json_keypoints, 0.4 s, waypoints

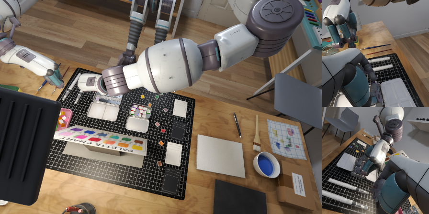R 659 -198 97, 4 20 -98, 16 97 21, 0, tips 29 55 100, 26 60 154, 8 54 93. L 597 -82 40, -32 -6 -94, -19 98 0, 1, tips 24 -42 133, 27 -71 135, 9 -54 85. Base. Camera 948 177 654, -49 5 -87, -21 96 17
{"right": {"points": [655.1, -221.7, 214.8, 657.8, -207.2, 95.3, 660.9, -187.8, 99.4], "thumb": [29.2, 54.6, 99.8], "index": [25.7, 60.0, 153.7], "middle": [8.2, 54.4, 93.3]}, "left": {"points": [635.7, -73.9, 153.2, 594.9, -71.6, 39.9, 598.7, -91.8, 40.0], "thumb": [24.0, -41.6, 133.3], "index": [27.1, -70.5, 135.2], "middle": [8.9, -54.5, 84.7]}, "base": [0.0, 0.0, 0.000]}

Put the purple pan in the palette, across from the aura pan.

{"right": {"points": [655.0, -221.5, 214.5, 657.7, -206.9, 95.0, 660.8, -187.6, 99.1], "thumb": [29.2, 55.2, 99.9], "index": [25.9, 58.4, 153.3], "middle": [8.0, 54.0, 93.9]}, "left": {"points": [635.3, -74.8, 134.2, 594.6, -72.5, 20.9, 598.4, -92.6, 20.9], "thumb": [24.1, -44.4, 131.7], "index": [27.1, -68.6, 134.1], "middle": [8.8, -53.7, 84.2]}, "base": [0.0, 0.1, 0.000]}
